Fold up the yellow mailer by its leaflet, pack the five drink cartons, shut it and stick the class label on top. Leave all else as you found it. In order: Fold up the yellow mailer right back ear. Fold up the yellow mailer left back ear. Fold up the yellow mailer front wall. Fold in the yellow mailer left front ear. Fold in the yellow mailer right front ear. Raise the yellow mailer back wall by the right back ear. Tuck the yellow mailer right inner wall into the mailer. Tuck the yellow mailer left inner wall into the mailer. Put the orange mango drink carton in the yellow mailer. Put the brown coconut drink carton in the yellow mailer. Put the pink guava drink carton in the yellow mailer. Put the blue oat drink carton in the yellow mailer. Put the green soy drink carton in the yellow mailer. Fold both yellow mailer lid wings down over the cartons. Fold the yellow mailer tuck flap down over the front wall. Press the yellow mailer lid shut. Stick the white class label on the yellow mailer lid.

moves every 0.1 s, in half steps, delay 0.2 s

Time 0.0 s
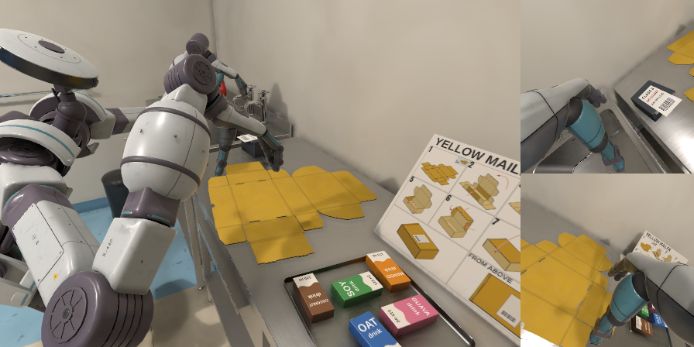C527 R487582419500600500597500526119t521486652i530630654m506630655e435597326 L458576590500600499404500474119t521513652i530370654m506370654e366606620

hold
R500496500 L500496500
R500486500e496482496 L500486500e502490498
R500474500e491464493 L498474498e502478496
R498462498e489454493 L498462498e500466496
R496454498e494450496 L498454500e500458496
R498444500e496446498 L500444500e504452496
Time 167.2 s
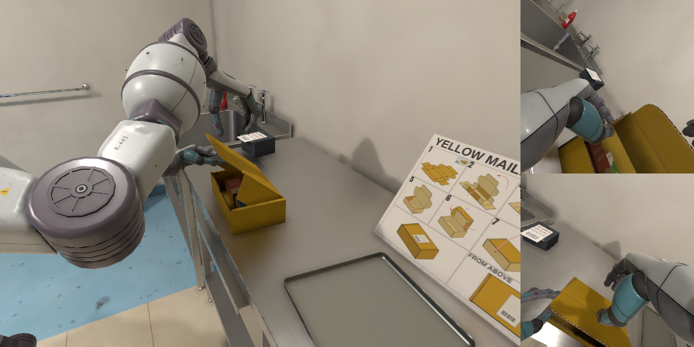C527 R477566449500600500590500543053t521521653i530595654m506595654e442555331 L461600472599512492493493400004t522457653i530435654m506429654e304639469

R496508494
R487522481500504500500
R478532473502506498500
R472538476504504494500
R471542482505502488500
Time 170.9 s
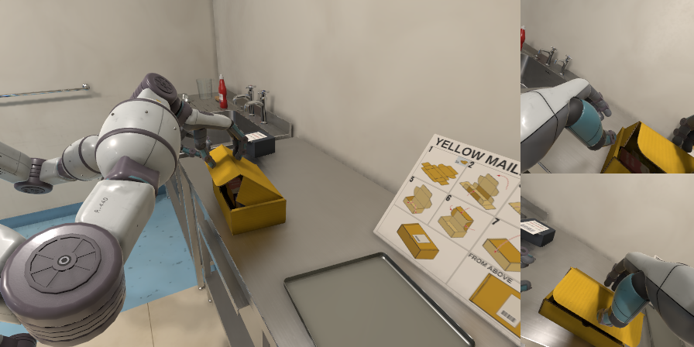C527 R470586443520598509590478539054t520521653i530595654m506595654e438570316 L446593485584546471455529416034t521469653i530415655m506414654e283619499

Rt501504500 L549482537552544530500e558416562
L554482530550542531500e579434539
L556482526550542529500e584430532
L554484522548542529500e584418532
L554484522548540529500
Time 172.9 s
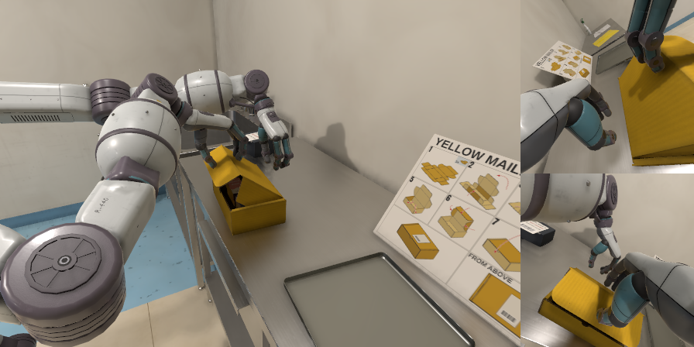C527 R470586442520598509590478539053t522521653i530595654m506595654e438570316 L506604464500600499445501583034t521469653i530415655m506414654e386553467

L486540499
L494512502
hold
hold
Rt500501501
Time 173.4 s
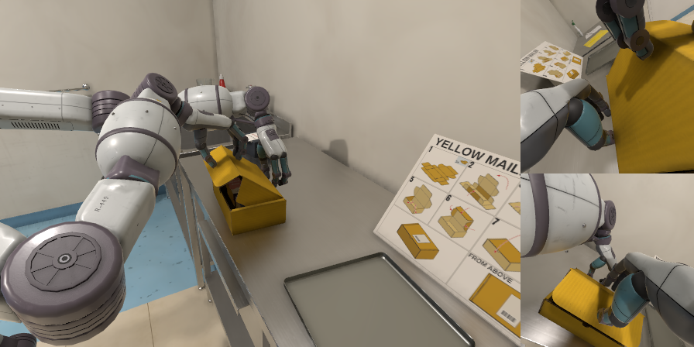C527 R470586443520598509590478539053t521522653i530595654m506595654e438570316 L504612461500600500447500585034t521469653i530415655m506414654e384561469

hold
hold
L502502502
hold
Rt500502499
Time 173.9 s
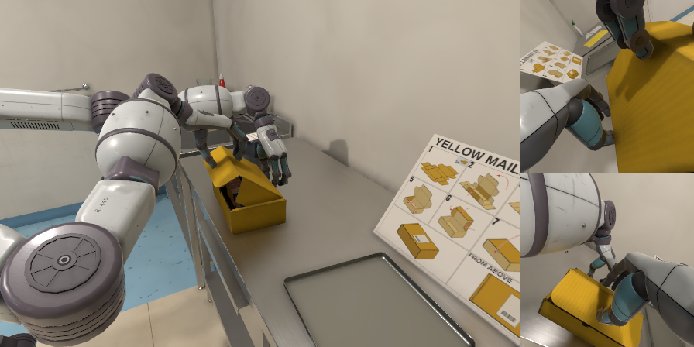C527 R470586443520598509590478539053t521521654i530595654m506595654e438570316 L504613461500600500447500585034t521469653i530415655m506414654e384560468

hold
hold
R510514503
R519526507
R523530508
R529526510
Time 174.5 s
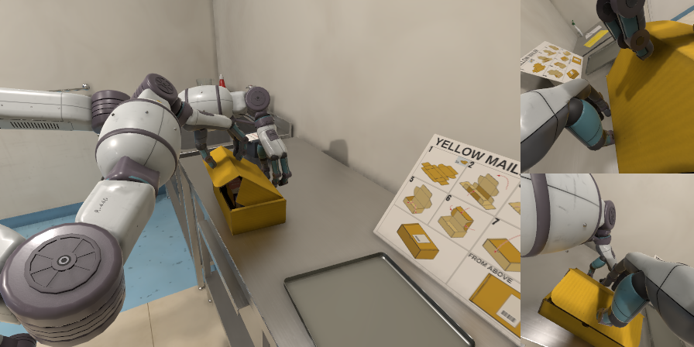C527 R471587443520598509590478539054t522520653i530595654m506595654e438571317 L504612461500600500447500585034t521469653i530415655m506414654e384560468

R533522510
R531518510t500505500
R521510507e502498502 Lt502500500
hold
Rt501507499 Lt503500500
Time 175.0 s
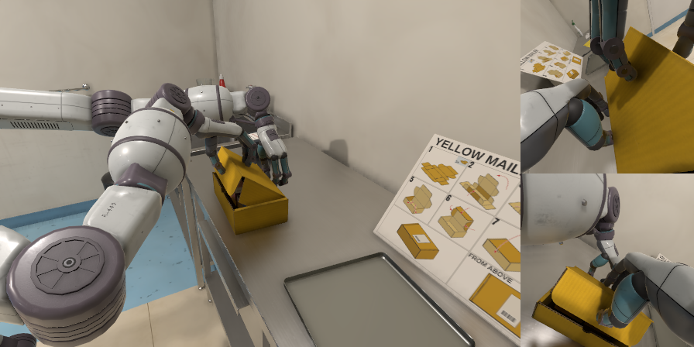C527 R477592445520598508590479539056t521519653i530595654m506595654e438572318 L504613461500600500447500585034t520469653i530415655m506414654e384560468

hold
R504504500502500496500t501503500i500499500m500498500
R498514498505500488500t501500500i500496500m500496500 Lt503500500
R490524497507500481500 Lt504500500
R486532495508500477500t501504500i500499500m500500499
